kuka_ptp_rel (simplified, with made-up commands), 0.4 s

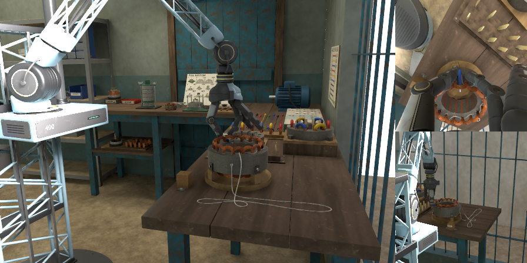R joints -22 34 4 102 -3 44 -15, 665 301 143, 0 0 -100, 74 67 0, 18, tips 0 -22 176, 30 116 164, 0 19 178, -30 124 158. Torso joints 497. Base. Camera 1075 -780 406, -42 88 -22, 90 43 -3

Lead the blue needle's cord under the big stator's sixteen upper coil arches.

PTP_REL {A1 0.05, A2 0.26, A3 0.03, A4 -0.09, A5 -0.02, A6 -0.13, A7 -0.01}
GRIP(18.2)
SET_index({index_x 0.0, index_y 5.7, index_z -5.5})
